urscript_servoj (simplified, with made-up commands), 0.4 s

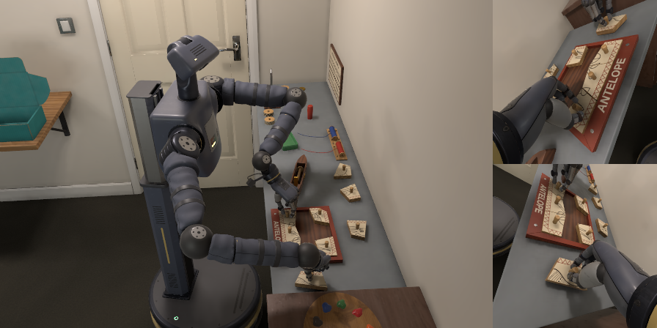R joints 53 66 -67 81 114 -63 -75, 503 -363 817, 0 0 -100, 24 97 0, 0, tips 15 36 125, 16 58 126, 6 44 69, -9 40 61, -20 39 55. L joints 85 8 -116 117 29 -73 101, 399 -78 823, 7 -1 -100, -89 45 -6, 11, tips 16 -29 124, 16 -65 125, 7 -45 65, -10 -42 57, -22 -41 51. Torso joints 668. Base. Camera 527 -1388 1976, -17 80 -57, 98 17 -5
right: servoj([0.9302, 1.1546, -1.1655, 1.4208, 1.9878, -1.1075, -1.3056])
right: rq_move(255)
right: set_thumb([0.015, 0.036, 0.125])
right: set_index([0.016, 0.058, 0.126])
right: set_middle([0.006, 0.044, 0.069])
right: set_ring([-0.009, 0.040, 0.061])
right: set_little([-0.020, 0.039, 0.055])
left: servoj([1.4775, 0.1460, -2.0278, 2.0458, 0.5084, -1.2744, 1.7610])
left: rq_move(226)
left: set_thumb([0.016, -0.029, 0.124])
left: set_index([0.016, -0.065, 0.125])
left: set_middle([0.007, -0.045, 0.065])
left: set_ring([-0.010, -0.042, 0.057])
left: set_little([-0.022, -0.041, 0.051])
set_torso([0.668])
set_base([0.000, 0.000, 0.0000])

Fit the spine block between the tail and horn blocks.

right: servoj([1.0120, 1.2278, -1.1540, 1.6452, 1.8709, -1.0247, -0.9091])
right: set_thumb([0.016, 0.049, 0.121])
right: set_index([0.018, 0.045, 0.122])
right: set_middle([0.006, 0.044, 0.066])
right: set_ring([-0.010, 0.040, 0.058])
right: set_little([-0.020, 0.039, 0.053])
left: servoj([1.5704, 0.2194, -1.9359, 2.0721, 0.6650, -1.3451, 1.7858])
left: rq_move(219)
left: set_thumb([0.016, -0.027, 0.124])
left: set_index([0.015, -0.066, 0.125])
left: set_middle([0.007, -0.045, 0.071])
left: set_ring([-0.010, -0.039, 0.064])
left: set_little([-0.022, -0.040, 0.057])
set_torso([0.666])
set_base([0.000, 0.000, -0.0001])
